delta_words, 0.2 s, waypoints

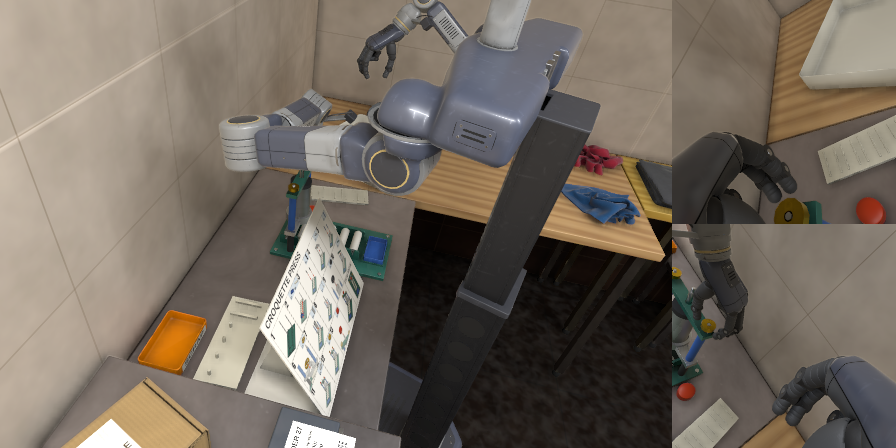R 172 506 1332, 0 100 0, -97 0 -24, 42, tips 15 18 125, 24 76 125, 7 75 125, -10 41 66, -22 39 59. L -5 696 1145, 2 100 1, 19 0 -98, 39, tips 15 -20 124, 24 -74 125, 6 -75 125, -10 -40 62, -22 -39 56. Base. Camera 1744, 7 63 77, 99 -10 0

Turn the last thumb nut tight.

R right 0 open 1t500500500i500500501m500500500r500500500l500500500 L right 1 ccw 6 open 1t500500500i500500500m501500499r499499502l500500502 B500500500
